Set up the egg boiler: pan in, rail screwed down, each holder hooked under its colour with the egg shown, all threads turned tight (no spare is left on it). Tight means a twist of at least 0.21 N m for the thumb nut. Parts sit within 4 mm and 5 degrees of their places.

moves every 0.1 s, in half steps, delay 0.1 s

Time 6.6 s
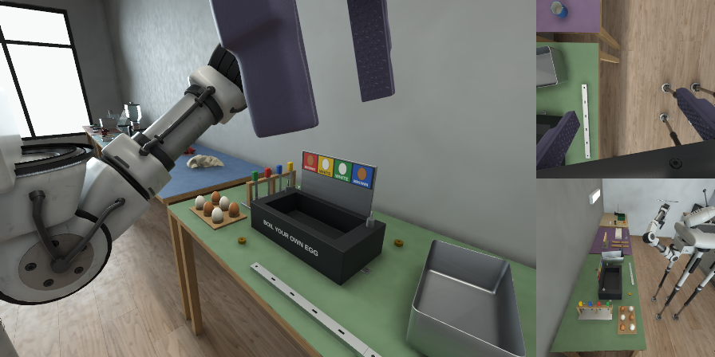C520 R511501283523597491442507419110e489490365

hold
R516510515500502500460
R535524533503506500460
R556542555508518499460e502544535
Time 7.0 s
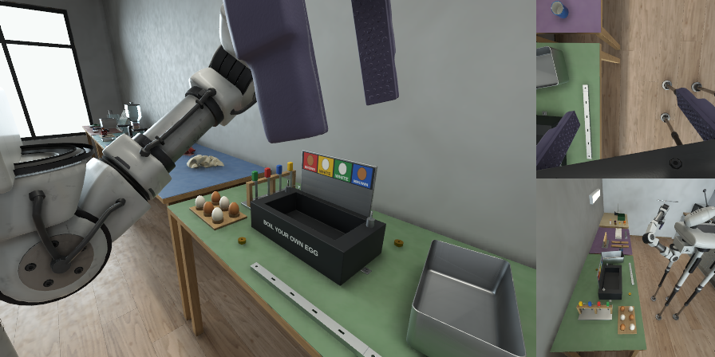C520 R514504286523597492440507420102e489493368

R570552569513528500460e489542542
R575558573517538498460e479534542
R573556572520544498467e477526538
R572556570521548499500e475516531
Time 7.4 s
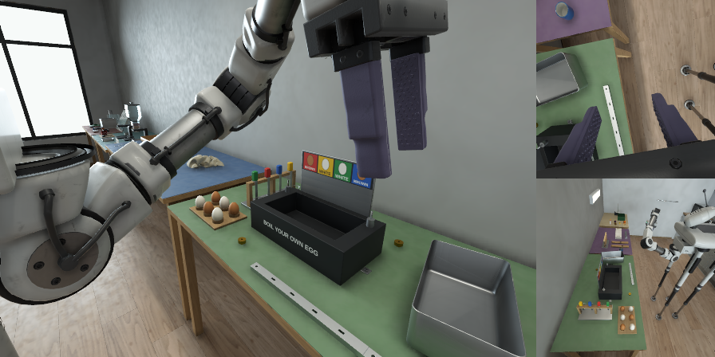C520 R529515300522597497422516439045e486501376

R572556570523550500500e483518525
R572556570522550502500e482512519
R572556570522550502500e492520517
R571556572522548502500e503530512
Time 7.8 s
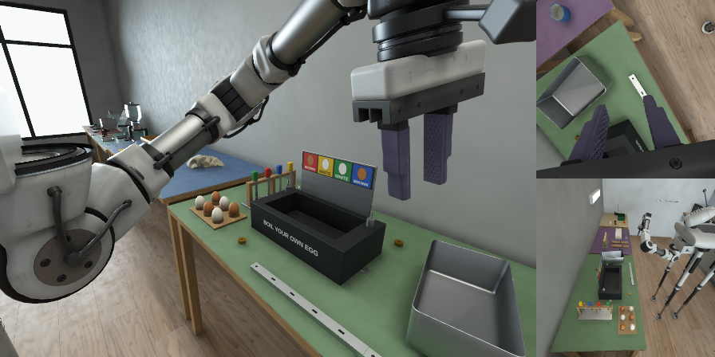C520 R544527315520598505406521473040e483504381

R570556569522550505500e502522510
R570556569521550506500e498508506
R570556569522550505500e505514504
R569556571521550506500e512522502
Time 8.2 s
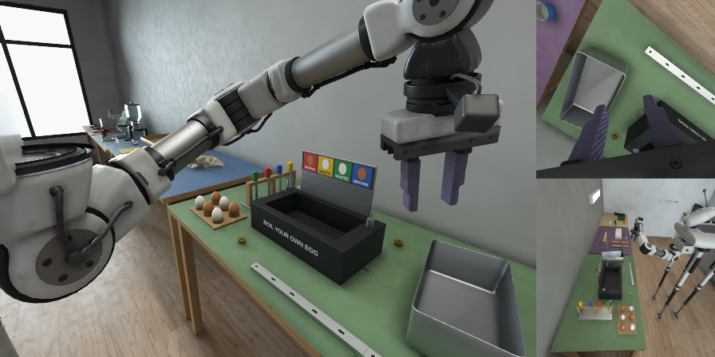C520 R558539330519597512402518511040e484508382

R572558570521550509500e518530499
R570558569521548509500
R570558569519548508500
R571560572517542508500
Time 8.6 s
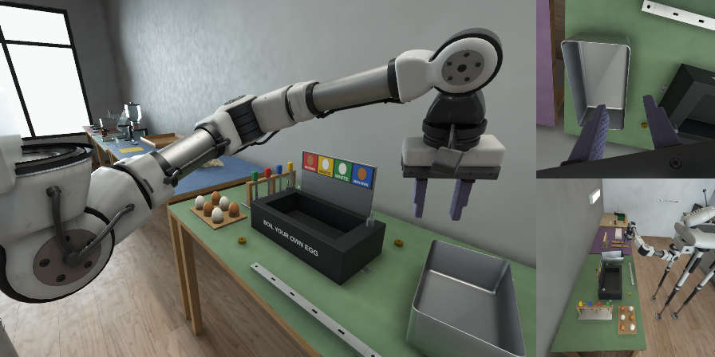C520 R573551345518596520412507546040e488514382

R571560572515534507500
R560552556509522505500
R543536539504510501500
R523518519
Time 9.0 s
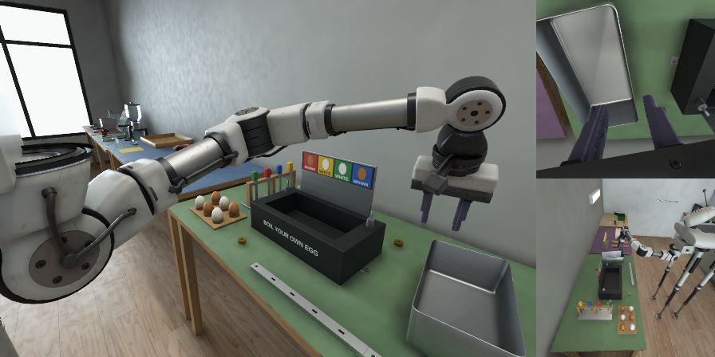C520 R585562358517596523421499561040e492520380

hold
hold
hold
hold
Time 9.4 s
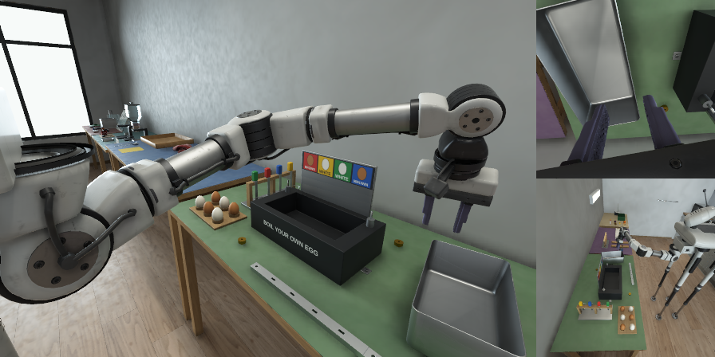C520 R586563358518596524421499561040e493520380

R504524508
R509552515
R514580524500498500500
R517596527
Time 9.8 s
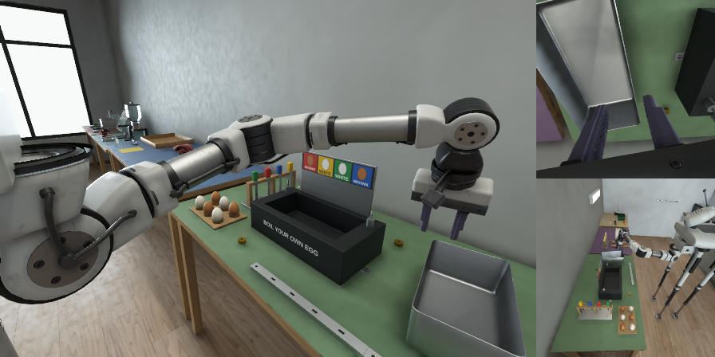C520 R587572361517596524421499561040e493525380

R519604528500496500500
R519602528
R516592525
R514580521501500498500e507546498
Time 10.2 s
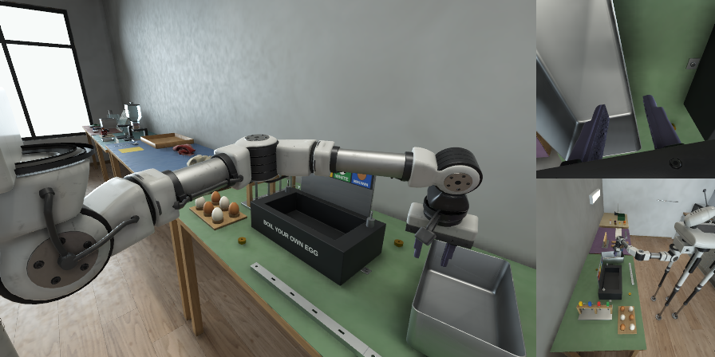C520 R591593367517596524419499559040e495535381

R512560514e508540496
R507544511e504524498
R503522505e501510498
hold
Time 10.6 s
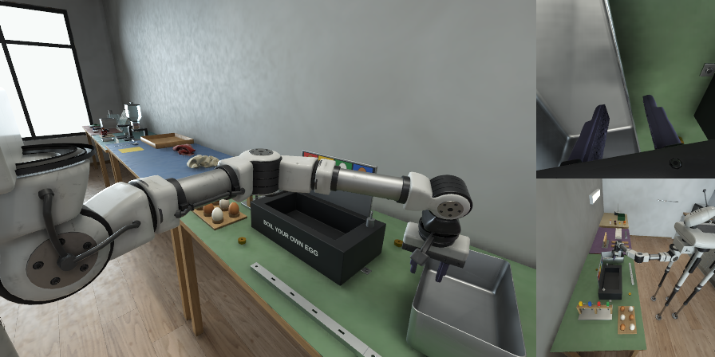C520 R592603369517595524420499559040e496541380

hold
hold
R497482495
R495462491
R488440486
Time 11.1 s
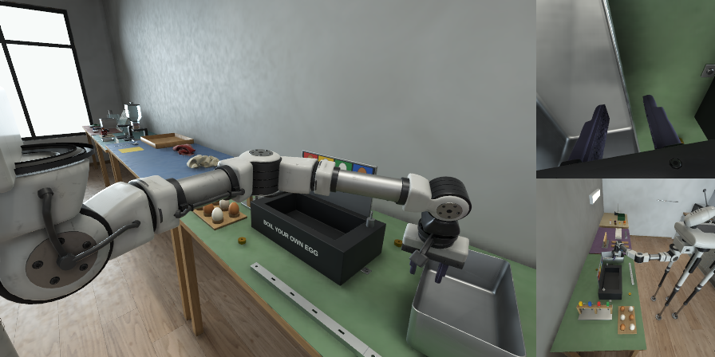C520 R592602369517595524420499559040e495540380

R485424480500502500500
R480404477500504500500
R476390473499504502500
R470390473499506502500
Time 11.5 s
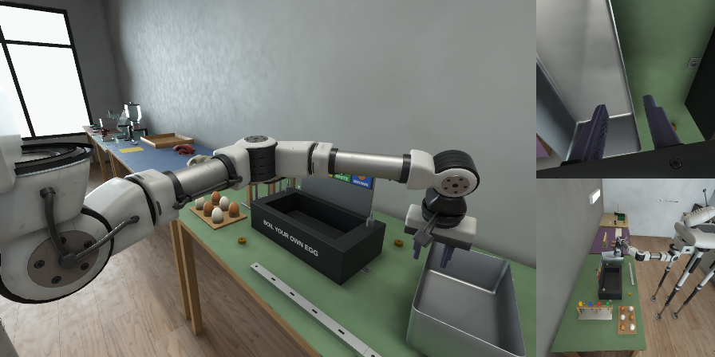C520 R589584364518595524421500561040e493529382

R472398475500506500500
R479422481e490466500
R484448488
R492476494
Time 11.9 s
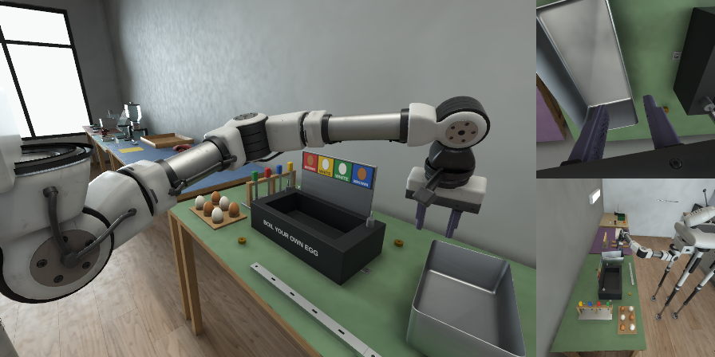C520 R583565360519595524422500563040e490521382

hold
hold
hold
hold
R507526508
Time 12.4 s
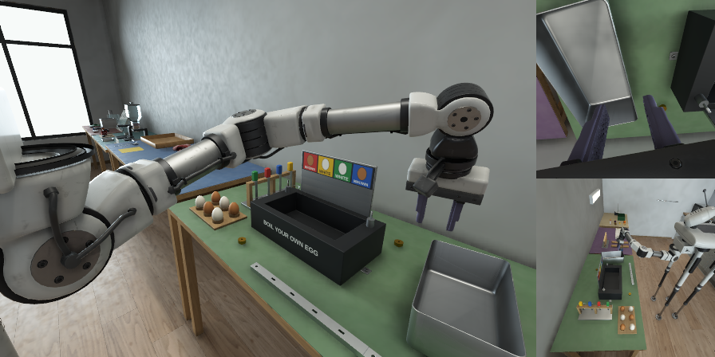C520 R583563359518595524422499563040e490520382

R513552516
R518580522
R522594527
R522602530
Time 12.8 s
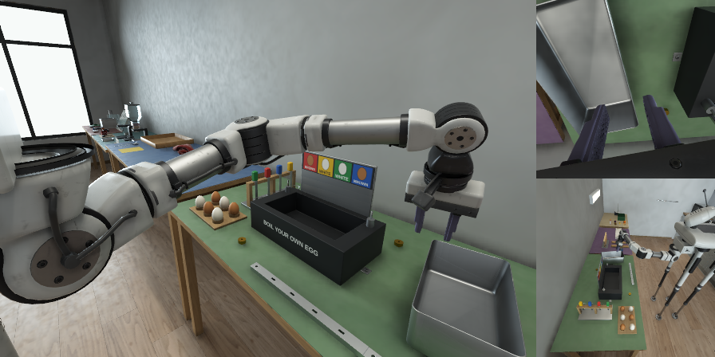C520 R586575363518595524422499563040e491527382

R523602529500500500500
R521594525
R518582519
R512562514
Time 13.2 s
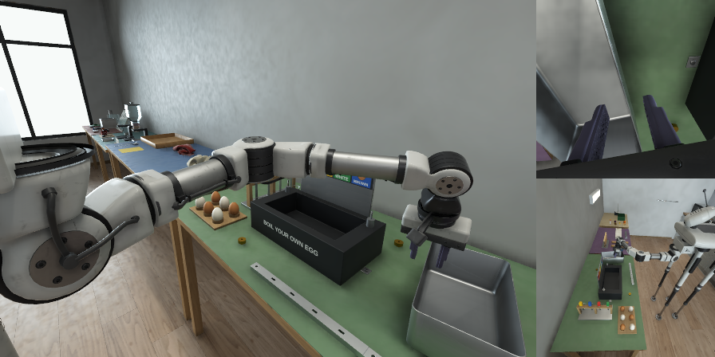C520 R590595368518596523422499563040e494537382

R507542511
R503522505
hold
R500500500
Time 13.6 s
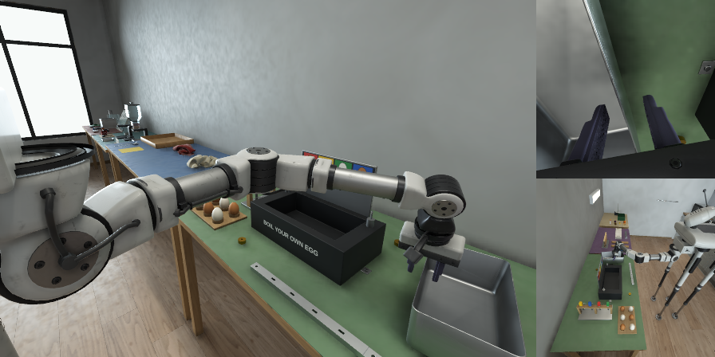C520 R592603370518596523422499563040e494540381

hold
R500500500500500500460
R500500500
hold
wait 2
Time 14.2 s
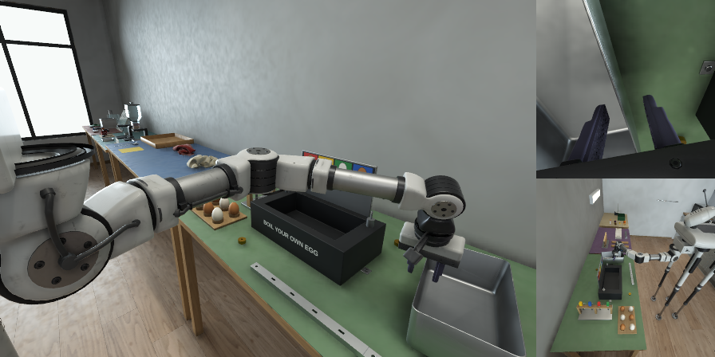C520 R592603370518595523422499563029e494540381

hold
hold
hold
R499498502
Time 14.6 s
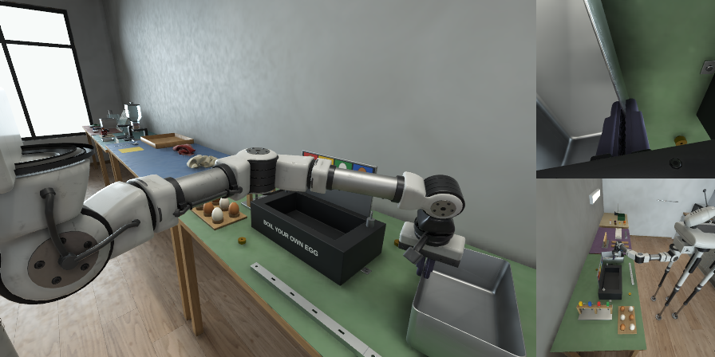C520 R592603370519595523422501563004e493540382

R499480502
R497458500e502482497
R494430498502498501500e504470498
R491406495498494496500e489462507
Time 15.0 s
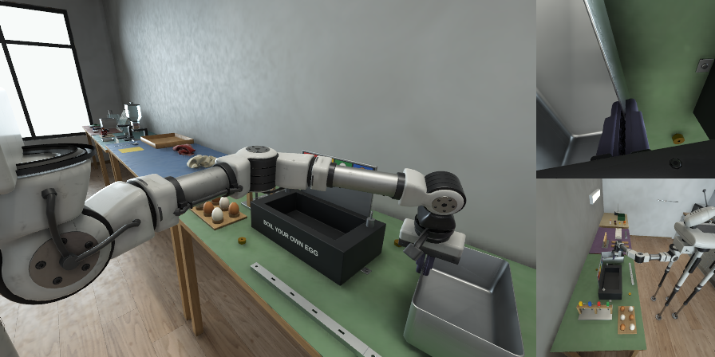C520 R591598370516596524422497563003e494537381

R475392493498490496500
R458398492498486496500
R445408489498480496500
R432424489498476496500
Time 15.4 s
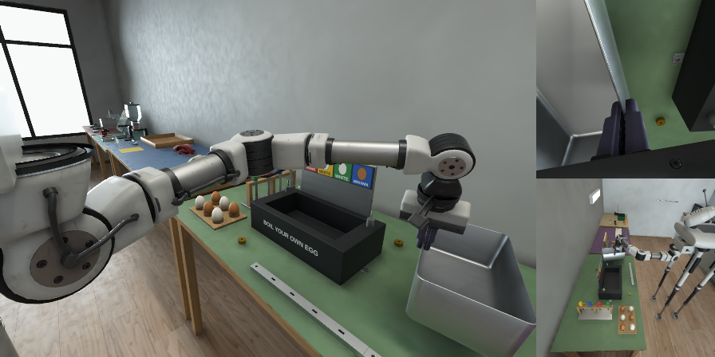C520 R585578369515595526417498556003e489527384

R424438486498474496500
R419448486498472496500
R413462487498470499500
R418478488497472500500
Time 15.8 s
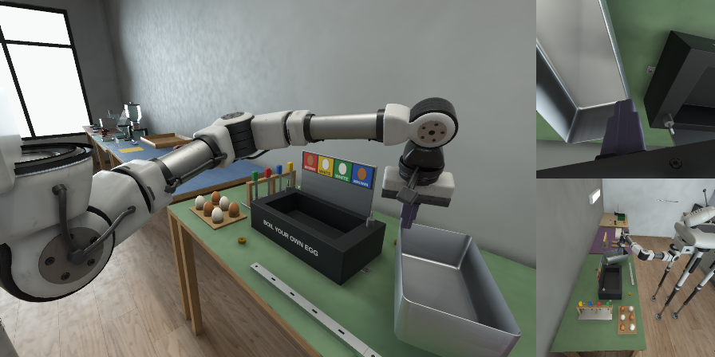C520 R569565366512595528408500539000e479519389

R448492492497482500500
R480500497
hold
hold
